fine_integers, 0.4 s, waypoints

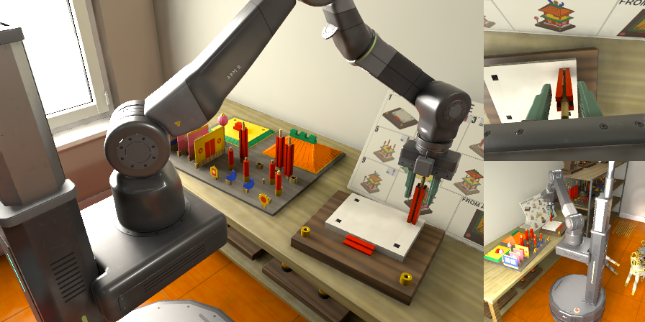R 520 -395 125, 0 0 -100, 10 -99 0, 36. Base. Camera -261 -605 651, 61 61 -52, 70 -72 -2
52013,-39544,12521,-31361,-1593,73,3625,0,0,0

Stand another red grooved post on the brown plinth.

51945,-39372,20263,-31364,-1582,66,4225,-4,4,1
